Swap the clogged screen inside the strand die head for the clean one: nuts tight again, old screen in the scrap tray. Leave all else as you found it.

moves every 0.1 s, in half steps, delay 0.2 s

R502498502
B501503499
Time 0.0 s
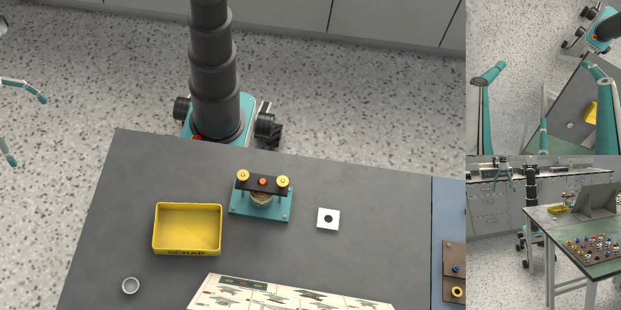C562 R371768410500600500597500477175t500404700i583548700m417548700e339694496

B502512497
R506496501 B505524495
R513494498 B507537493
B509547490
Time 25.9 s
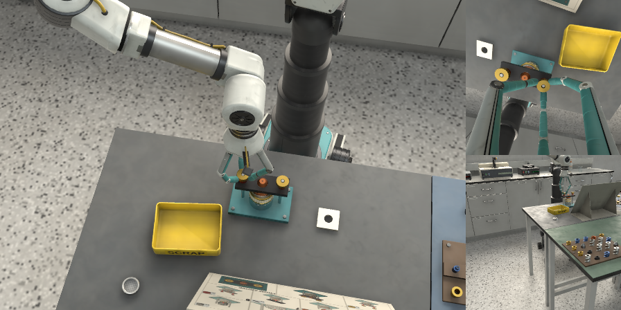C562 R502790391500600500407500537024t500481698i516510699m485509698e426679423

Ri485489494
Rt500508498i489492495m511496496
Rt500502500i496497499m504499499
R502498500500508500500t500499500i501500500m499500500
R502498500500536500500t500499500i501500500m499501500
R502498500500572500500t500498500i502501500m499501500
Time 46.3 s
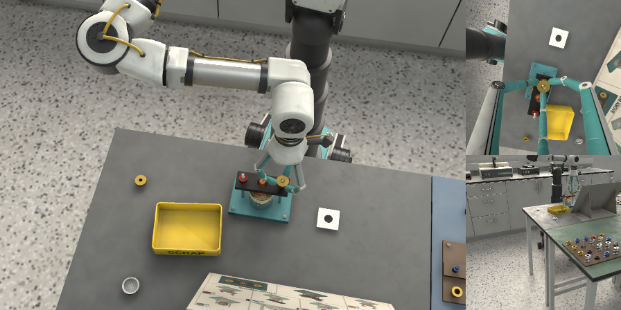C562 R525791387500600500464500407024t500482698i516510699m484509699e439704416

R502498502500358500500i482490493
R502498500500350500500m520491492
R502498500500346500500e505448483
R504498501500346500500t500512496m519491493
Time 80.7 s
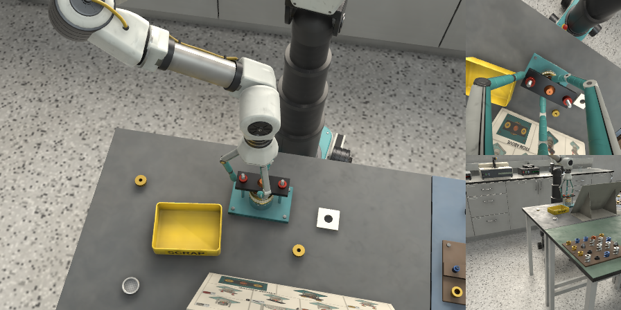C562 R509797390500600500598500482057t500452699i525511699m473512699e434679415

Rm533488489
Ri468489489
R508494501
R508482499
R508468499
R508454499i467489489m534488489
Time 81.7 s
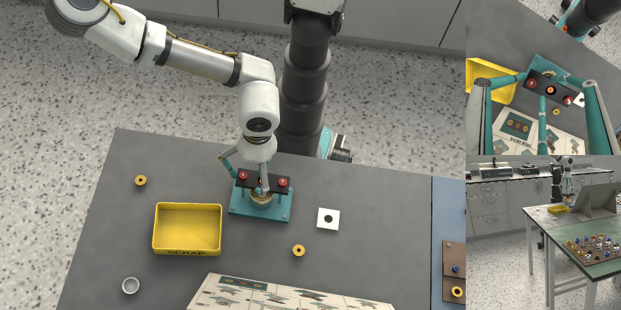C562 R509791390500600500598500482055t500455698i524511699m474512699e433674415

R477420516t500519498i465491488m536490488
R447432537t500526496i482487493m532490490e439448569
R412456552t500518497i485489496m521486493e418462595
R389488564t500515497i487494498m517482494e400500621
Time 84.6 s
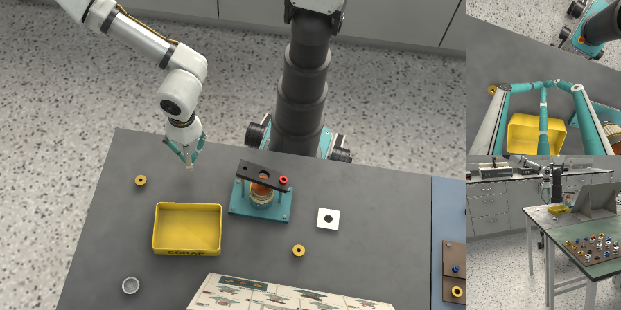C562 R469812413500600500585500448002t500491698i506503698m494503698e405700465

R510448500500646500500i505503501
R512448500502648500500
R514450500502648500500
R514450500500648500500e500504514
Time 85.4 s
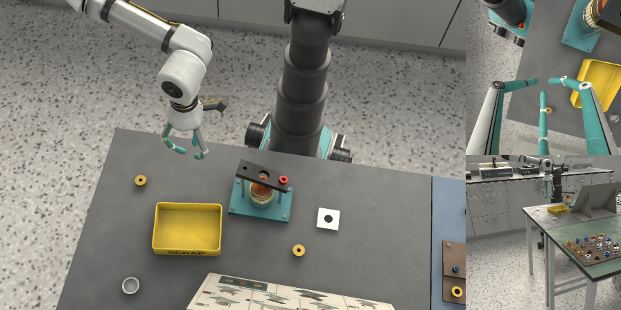C562 R472797413500600500446500416026t500480700i517510700m483509699e405701470

R529480499500636500500e507520497
R522490500500600500500
R514498500500558500500
hold
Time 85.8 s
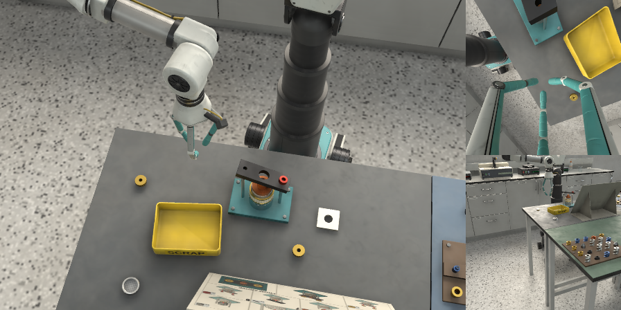C562 R476793412500600500404500473026t500480700i517510700m483509699e406704469

hold
hold
hold
hold
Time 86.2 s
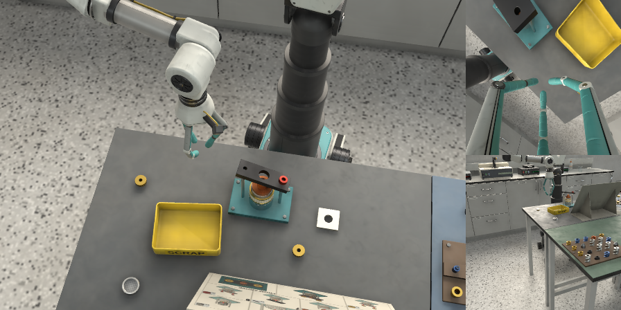C562 R476793412500600500401500484026t500480700i517510700m483509699e406705468

B497499500
B490495500
B478488500
B467481500
B458476500
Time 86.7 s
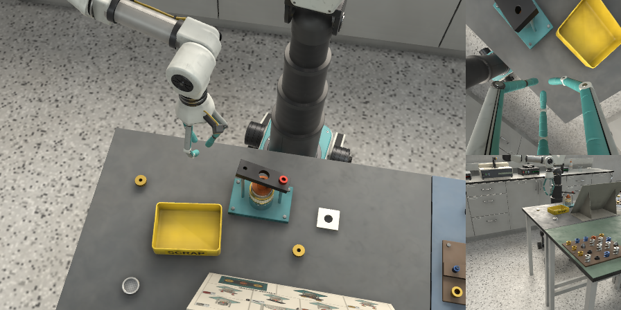C562 R476793414500600500401500483026t500480700i517510700m483509699e405705474

B451472500
B445470500
B443469500
B444470499
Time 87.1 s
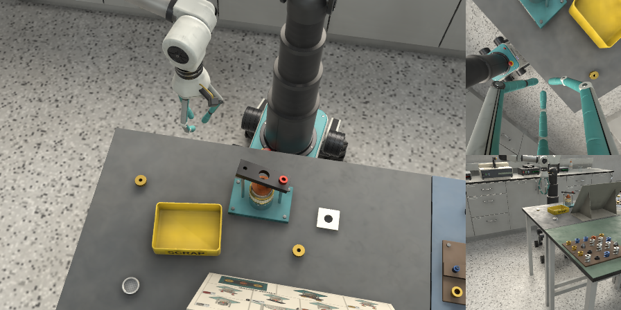C562 R472793436500600500401500484026t500480700i517510700m483509699e401704497

B447472499
B453475500
B461479500
B471484500
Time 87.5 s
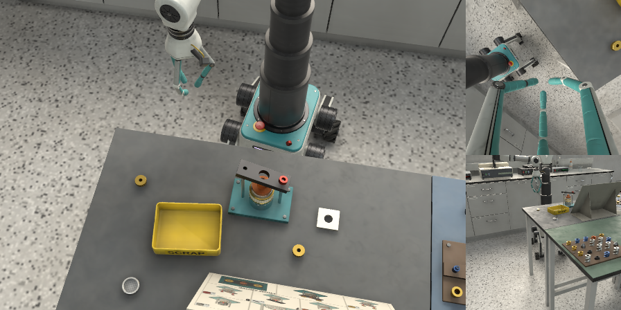C562 R467793463500600500401500484026t500480700i517510700m483509699e397705521

B483490500
hold
hold
hold
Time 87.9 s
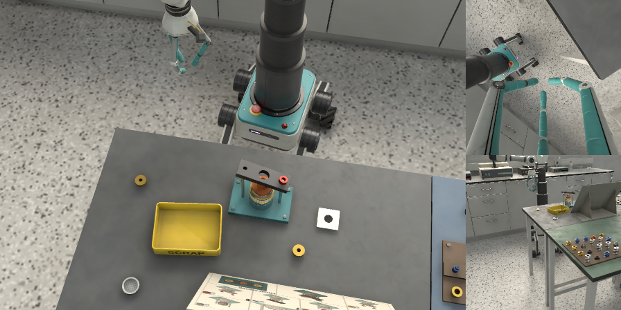C562 R465793475500600499401500484026t500480700i517510700m483509699e396705530

hold
hold
hold
hold
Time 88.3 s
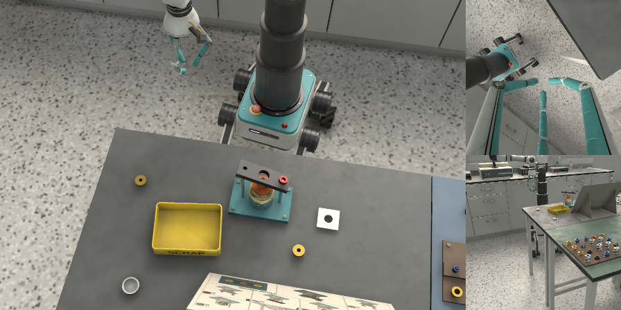C562 R466793474500600500401500484026t500480700i517510700m483509699e396705530

hold
hold
hold
R510514504
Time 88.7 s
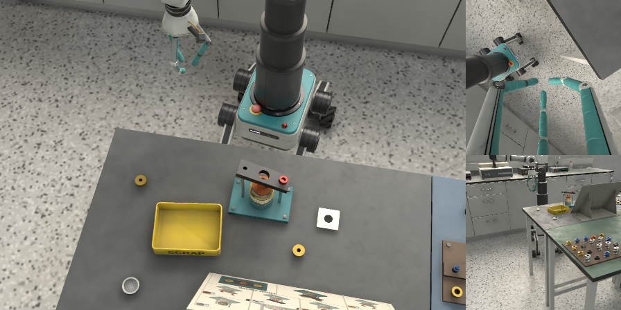C562 R465793474500600500401500484026t500480700i517510700m483509699e395705530

R517530505502500500500
R531554507
R543572508504500501500
R559590510504500501500
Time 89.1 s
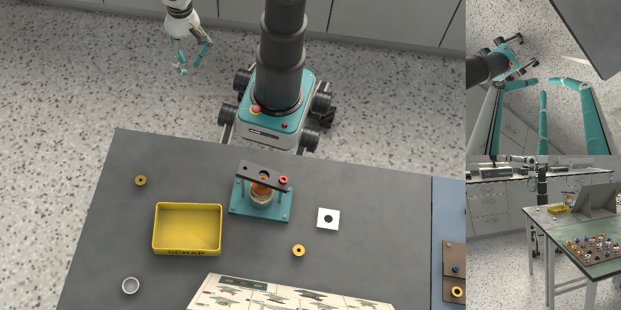C562 R467797475500600500401500484026t500480700i517510700m483509699e397707529

R571598510506500501500e544570457
R583602512e551574452
R589600513506500501500
R595598514
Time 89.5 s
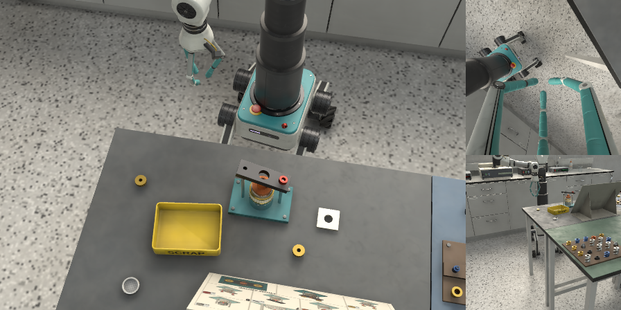C562 R477812476500600504401501484026t500480700i517510700m483509699e403718522

R597594515504500501500
R599594517504500501500
R600592517506500501500e579574463
R600592517e583570466
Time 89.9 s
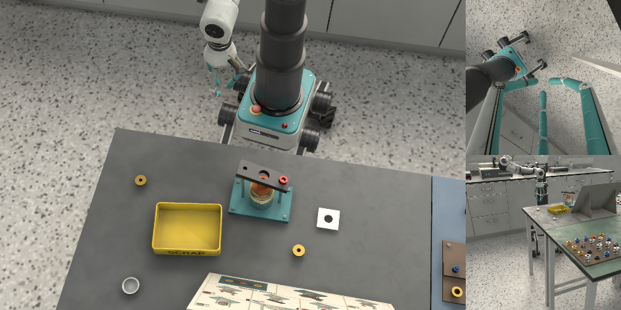C562 R491827478499600507401501484026t500480700i517510700m483509699e414731514

R600592517506498501500
R598592519
R598592521504500501500e594580506
R595594525504500501500e597578515
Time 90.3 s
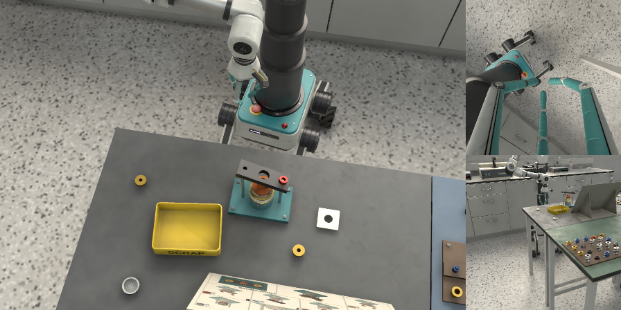C562 R507842481499599510401500483026t500480700i517510700m483509699e429743509

R593596526506500499500
R589600528
R584602529504500501500
R578606532504500501500e596546509
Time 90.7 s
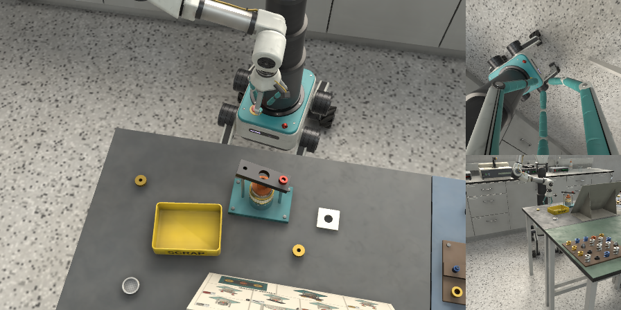C562 R521858485499599514401501483026t500480700i517510700m483509699e444754510

R571610537504500501500e596542511
R562614539504500501500e593538516
R554616542e591536524
R543614544e586532529
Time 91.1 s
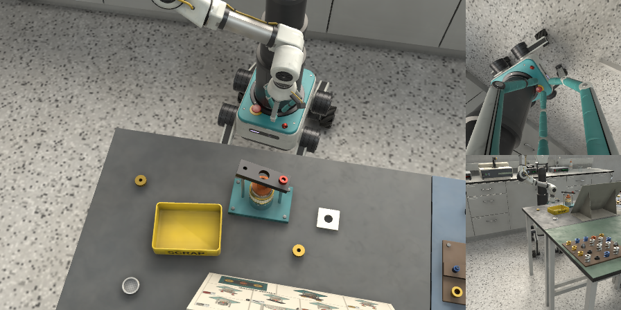C562 R533875490498599517401501483026t500480700i517510700m483509699e460762511

R531610544e581528534
R521600540e571522533
R512586535
R505568527
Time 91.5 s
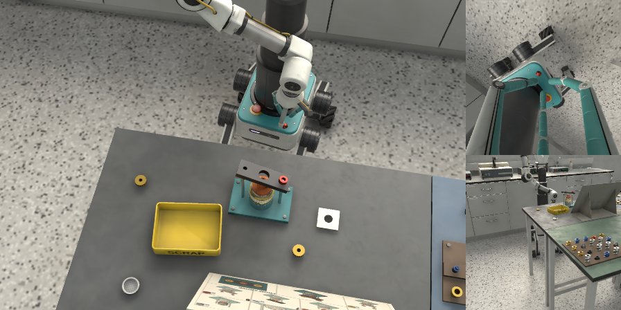C562 R538893497498598518401501483026t500480700i517510700m483509699e474766516

R502550523
R502530514
hold
R500506502
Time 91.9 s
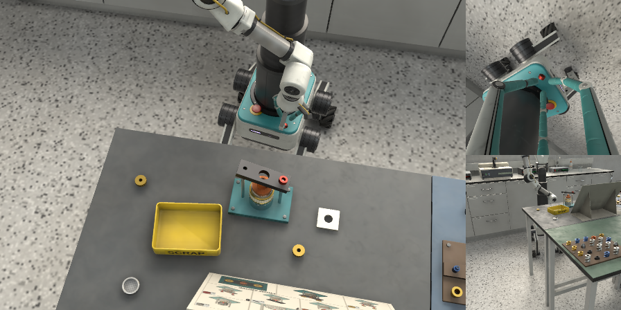C562 R539902501498598517401501483026t500480700i517510700m483509699e482768519

hold
hold
hold
hold
hold
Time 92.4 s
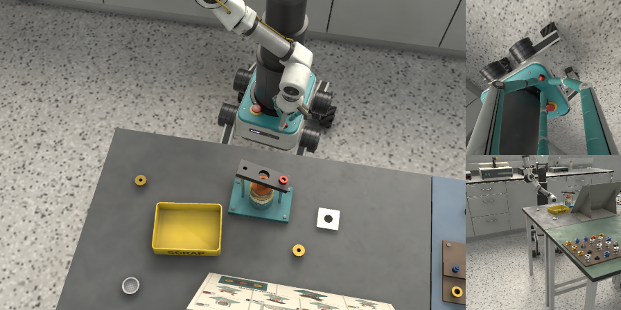C562 R539903501498599517401501483026t500480700i517510700m483509699e482768520

hold
R500500502
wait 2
R499502504498500489500t500503499i497498499m502499499
R499508506496500479500t500510497i488493496m512493496
R498514510492498466500t500503499i497498499m503499499
R500518514489498459500t500509497i488493496m512493496
R500522514487498457500t500496502i506503503m495503503e438500528
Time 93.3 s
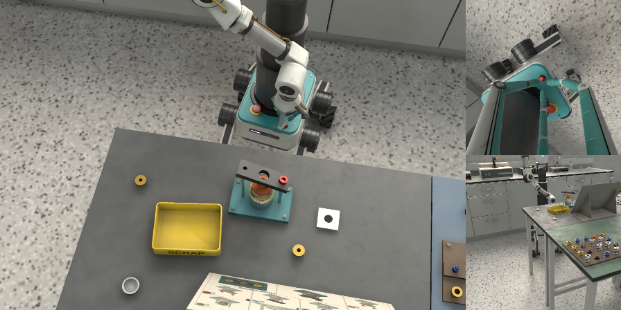C562 R539905502506599515402509483010t500487698i509505697m491505697e477769522

R498526514489498458500i505503502
R498524510492498466500
R497520506494500477500
R501514504496500487500m499501500
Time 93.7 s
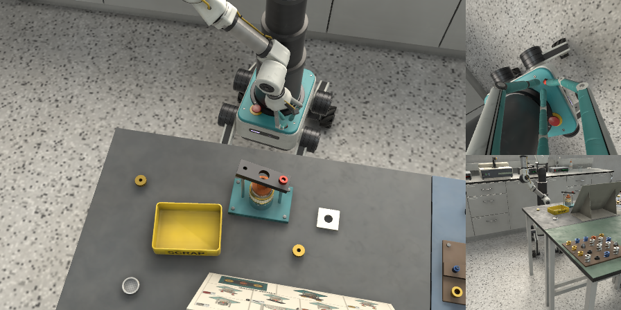C562 R540908503528596510406529480019t500484699i514508699m487508700e469769526

R502508502497500493500
R502504500
hold
hold
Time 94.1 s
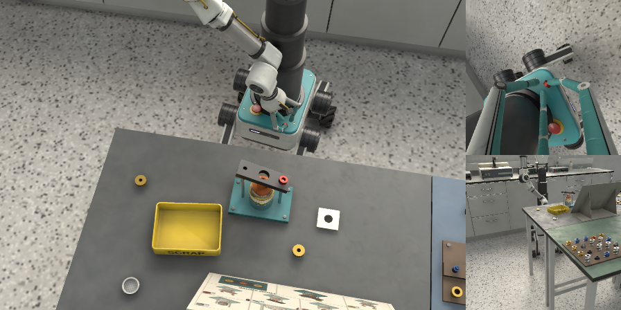C562 R541910504533594508408534480021t500484699i514508699m486509700e469769526

hold
R502504500
R504510499
R504516499
R504516499
R502514500
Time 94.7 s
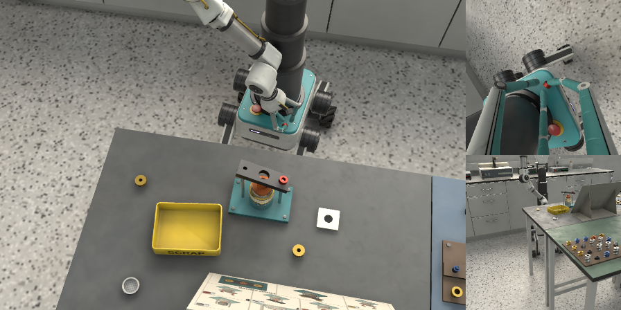C562 R541911504534594508408534480021t500484699i514508699m486509700e471769526

R502510500
hold
hold
hold
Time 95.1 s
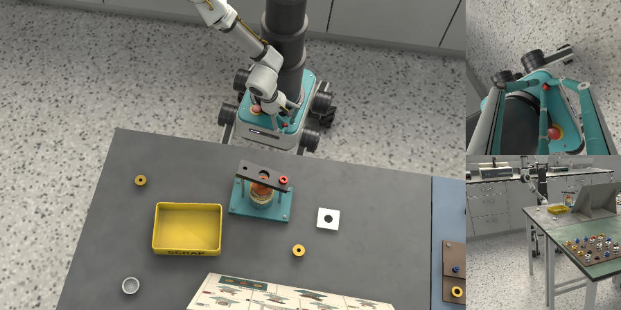C562 R541913503534594508408535480021t500484699i514508699m486509700e474770526

hold
Rt500503500i498499500m502498500
Rt500505500i496498500m504497500
Rt500505500m504497500
Rt500505500i496498500m505498500
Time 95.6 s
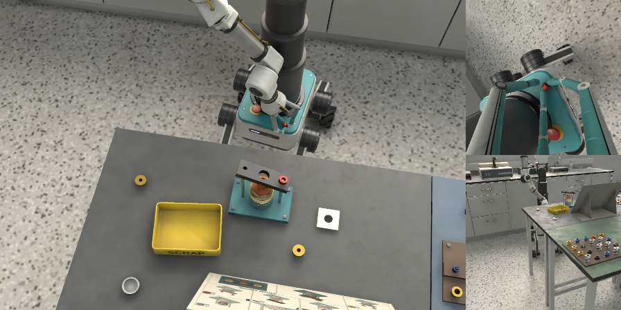C562 R541914503534594508408534480016t500486699i513507699m487507700e474770526

Rt500505500i496498500m505498500
Rt500505500i496498500m505498500
Rt500505500i501500500m500500499
Rt500502499i497498498m504498498
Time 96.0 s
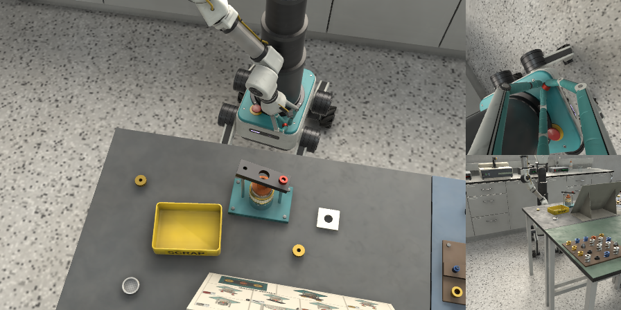C562 R541914503534594508408534480007t500492700i510506700m491505700e474770526

Rt500505497i491495496m510495496
Rt500507496i484492494m515492494
Rt500508497i485493495
Rm513494495
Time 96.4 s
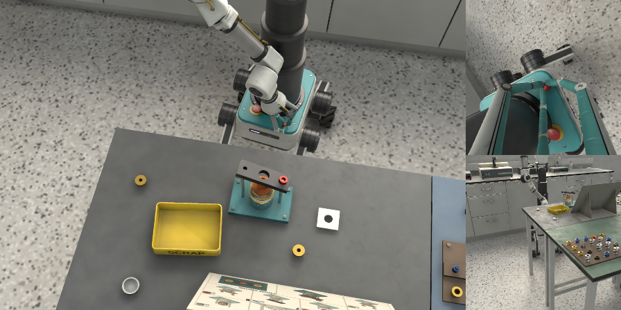C562 R541914503534594508408534480004t500494698i510505699m492504699e474770526

Rt500507498i487494495m513495495
hold
Ri486494495
hold
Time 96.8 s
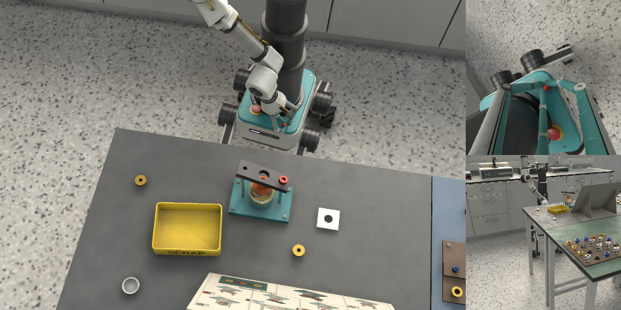C562 R541914503534594508408534480004t500495698i510505699m492504699e474770526

hold
R502496500
R502492500m514496495
R502488500
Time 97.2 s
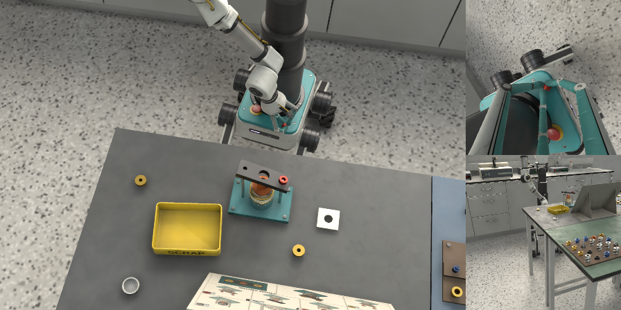C562 R541914503534594508408534480004t500495698i510505700m492504699e474770526

R500480500
R500470498500498502500
R501456494500496502500
R498434487497494504500t500506498i485495494e437484489
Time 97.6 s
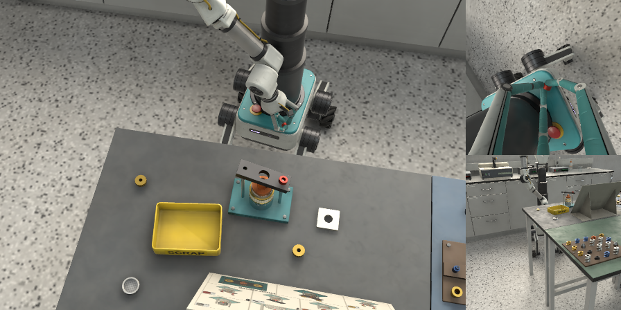C562 R541911503533594508408534480004t500495698i510505700m493504699e471769526

R495414481497490506500e422476484
R486394475495488505500e409468476
R478382474497486508500e405462473
R467376470495486507500e404456471
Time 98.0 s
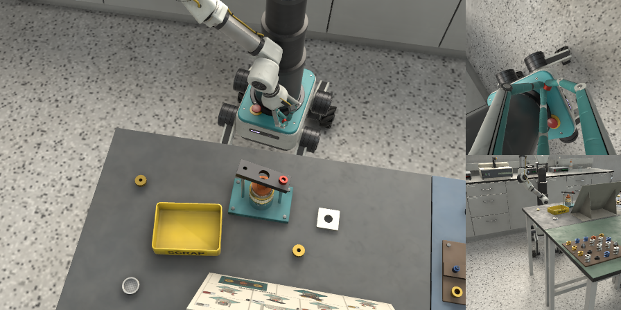C562 R540900501531595508408532475004t500495698i510506700m492504699e460766525

R458376470497484508500e406452469
R449380469497484508500e408446468
R440382469497484508500e412442468
R432386468497484508500e414438471
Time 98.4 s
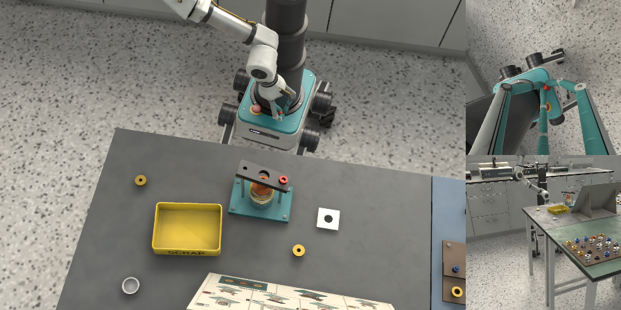C562 R534881496526596508410527467004t500495698i510506700m492504699e445759520

R428390469496484510500e417434473
R422396468496484510500t500505498i484494494m514496495e419432476
R418398470496486510500e420428480
R414402471497486508500e421424486
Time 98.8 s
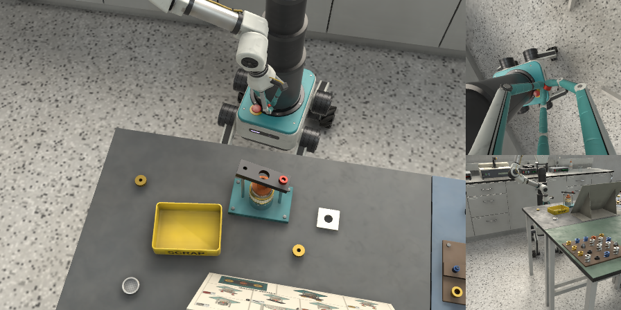C562 R522863491521597507412522459004t500495698i510506700m492504699e432750516

R411404472497484508500e422422491
R409406472496484510500e426420495
R407408472496484510500e429418500
R407408472496484510500e430416506
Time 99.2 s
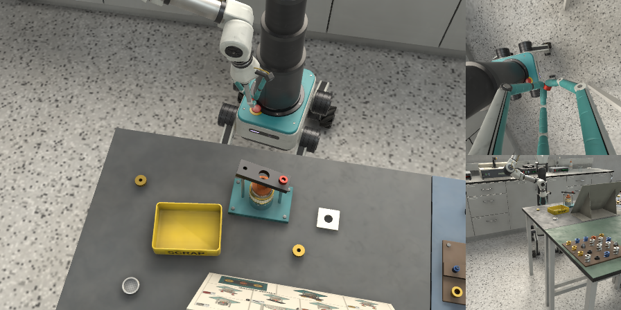C562 R508848486517598506415518451004t500495698i510506700m492504699e420738514

R405408473496484510500e431414512
R405408475497484508500e434412517
R405408475494486509500e437412524
R407408476494486509500t500504499m514497496
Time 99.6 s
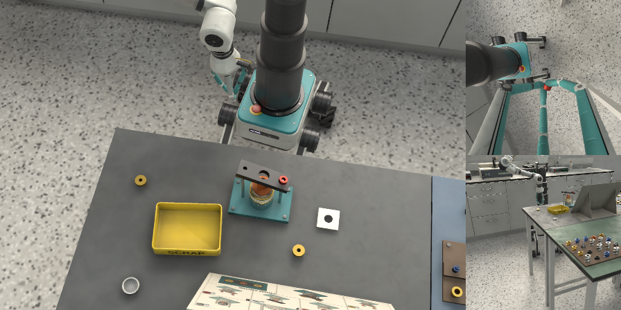C562 R492834482512599505419512443004t500495698i510506700m492504699e410725516

R409408476496484510500
R410404478496484510500
R412402479497484508500i484495493
R418400482497486508500
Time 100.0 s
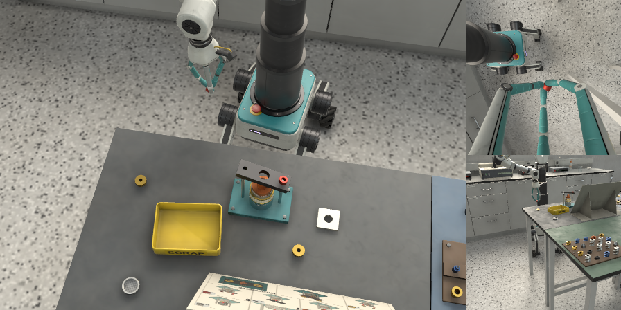C562 R477820478507600503423507437004t500495699i509505700m492505700e401712520

R426402483497486508500m514497495
R439410487497488508500e471432538
R451420489497488508500
R465434494
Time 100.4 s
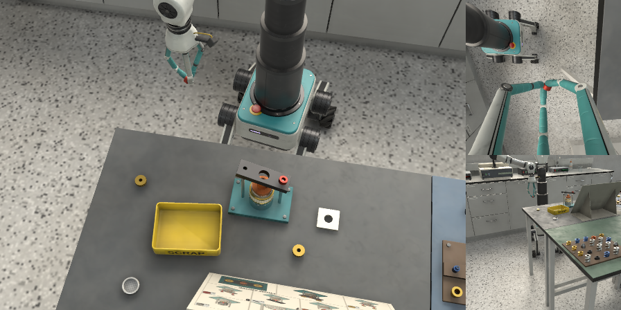C562 R464805475503600501428503431004t500495699i509506699m492505700e395700527

R477448494499494504500
R488466498
R496482499500498502500
R500492500
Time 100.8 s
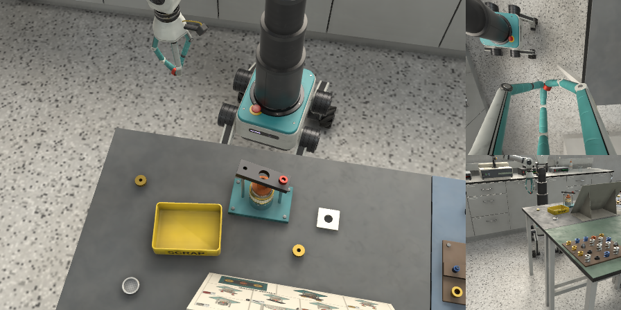C562 R459796473501600500431500428004t500495699i509506699m492505700e393694530

hold
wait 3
Rt501504499
hold
Ri484495494
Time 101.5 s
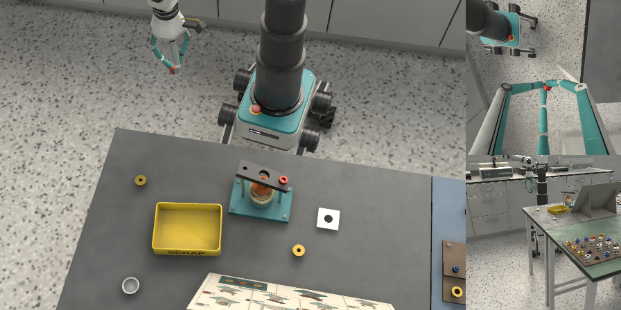C562 R458795473500600500431500428004t500495699i509506699m492505700e393694531

hold
Rt501504498m515497495
hold
R504496501
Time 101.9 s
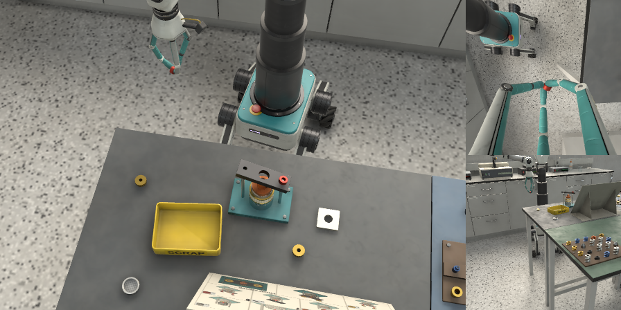C562 R458795473500600500431500428004t500495699i509506699m492505700e393694531

Rt501503499
Rt501503499
Rt501503499 B506503500
Rt501503499 B516509500
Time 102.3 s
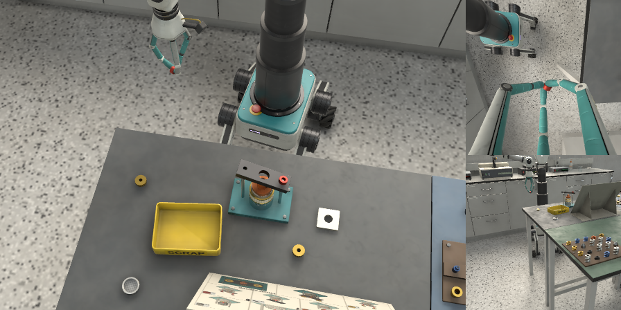C562 R458795473500600500431500428004t500495699i509506699m492505700e393694530

Rt501503499 B528516500
Rt501503499 B538521500
Rt501503499 B546526499
R506498499t501503499 B552529499
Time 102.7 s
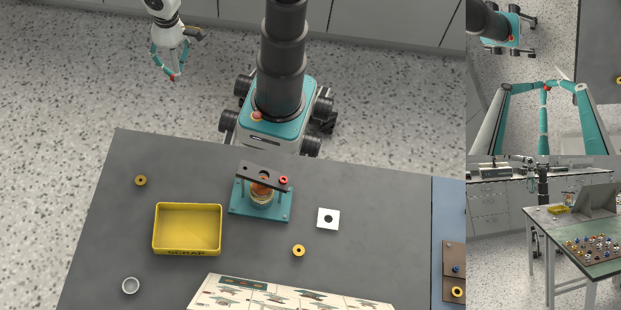C562 R460795462501600499431500428004t500495699i509506699m492505700e395694518

Rt501503499 B555531500
Rt501503499 B556531500
Rt501503499 B555530500
Rt501503499 B551527500
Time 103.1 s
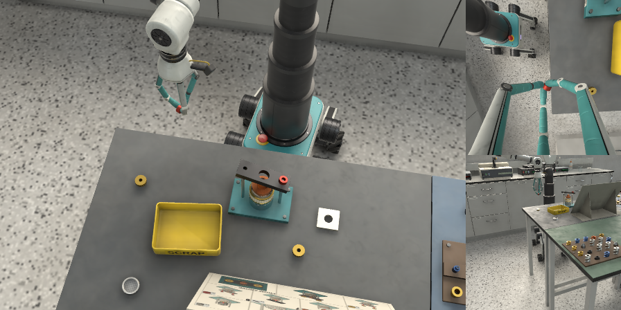C562 R465795435500600500431500428004t500495699i509506699m492505700e400694492

Rt501503499 B544524500
Rt501503499 B534519500
Rt501503499 B524513500
Rt501503499 B513507500
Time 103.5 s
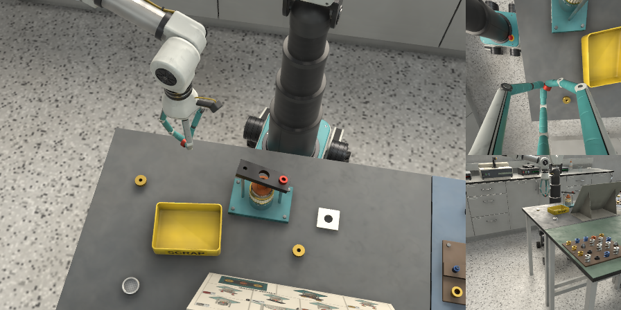C562 R469795414500600500431500428004t500495699i509506699m492505700e403694472

Rt501503499
Rt501503499
Rt501503499
Rt501503499
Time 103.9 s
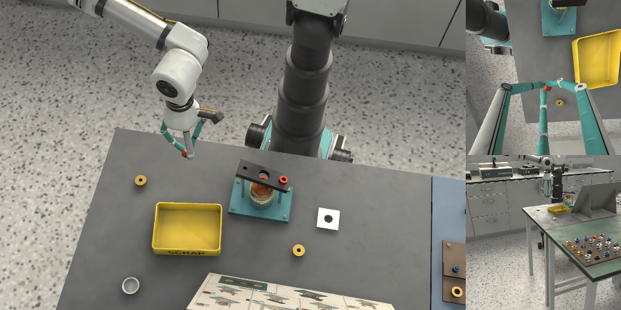C562 R469795411500600500431500428004t500495699i509506699m492505700e403694469

Rt501503499
Rt501503499
Rt501503499
Rt501503499
